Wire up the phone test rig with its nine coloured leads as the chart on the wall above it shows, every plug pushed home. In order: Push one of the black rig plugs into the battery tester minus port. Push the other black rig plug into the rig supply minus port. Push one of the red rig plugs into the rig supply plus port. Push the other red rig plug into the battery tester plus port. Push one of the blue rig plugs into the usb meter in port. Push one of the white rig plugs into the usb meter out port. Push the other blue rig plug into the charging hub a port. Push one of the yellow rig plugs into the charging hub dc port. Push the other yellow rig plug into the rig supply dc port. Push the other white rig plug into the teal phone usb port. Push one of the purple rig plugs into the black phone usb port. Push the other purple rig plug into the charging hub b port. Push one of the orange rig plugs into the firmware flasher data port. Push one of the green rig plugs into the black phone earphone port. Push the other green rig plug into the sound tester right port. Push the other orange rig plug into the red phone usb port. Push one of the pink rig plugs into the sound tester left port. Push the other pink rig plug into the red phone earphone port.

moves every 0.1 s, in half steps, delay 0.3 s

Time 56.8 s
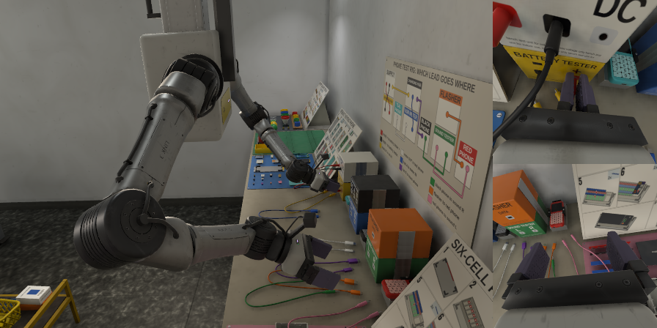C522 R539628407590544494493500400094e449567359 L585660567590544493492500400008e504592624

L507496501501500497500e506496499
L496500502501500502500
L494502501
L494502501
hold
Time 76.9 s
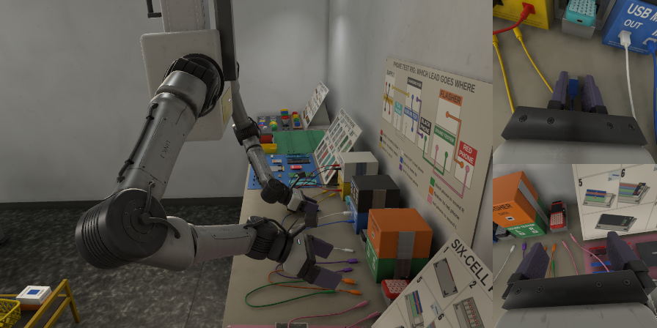C522 R540628407590544494493500400094e449567359 L557667543590544499499500400025e494606611

hold
hold
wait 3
L498480496
L499458489
L512442467500502500500
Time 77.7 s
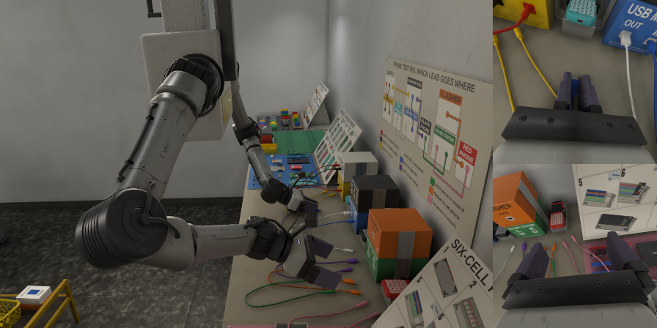C522 R540628407590544494493500400094e449567359 L557667543590544499499500400015e494606611

L527438445500504500500e533504480
L535436429500504500500e542508469
L536434427500504500500
L536434427500506500500
L537438428499506498500
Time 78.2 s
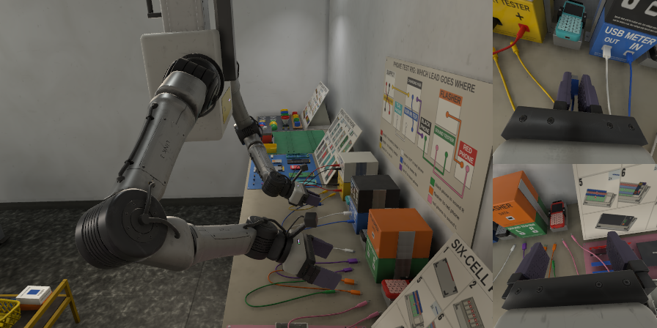C522 R540628407590544494493500400094e449567359 L560656537590544498497500400015e497606611

L537446437499504498500
L538460448500504500500
L536482470
L530498489
L515504499
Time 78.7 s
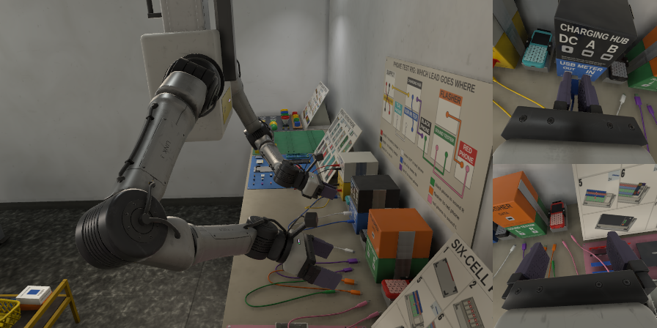C522 R540628407590544494493500400094e449567359 L570640518590544494493500400015e508608599

hold
hold
hold
hold
L510500502
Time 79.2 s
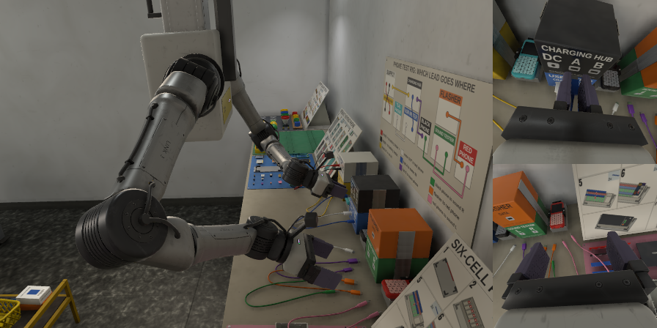C522 R540628407590544494493500400094e449567359 L576638514590544493492500400015e512608595

L519500501
L521500500
L513500500
L509500500
L509500500
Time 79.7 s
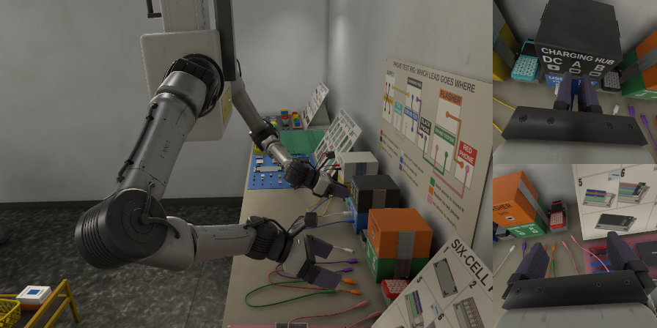C522 R540628407590544494493500400094e449567359 L577638514590544493492500400015e513608595

L513498500501500497500
L518496500
L522494499
L527492499500500496500
L527492499
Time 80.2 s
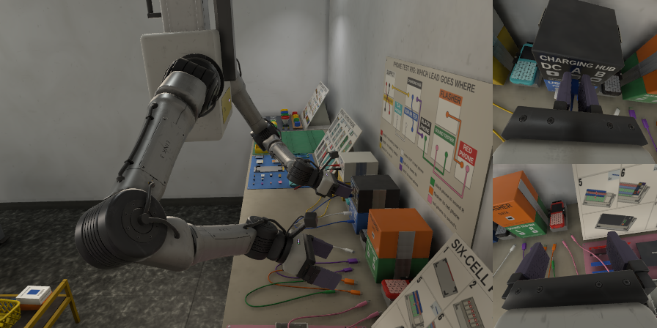C522 R539628407590544494493500400094e449567359 L580638514590544493492500400015e514607595

L527494499
hold
L518494500
L507498501499498498500
L496500502500498500500
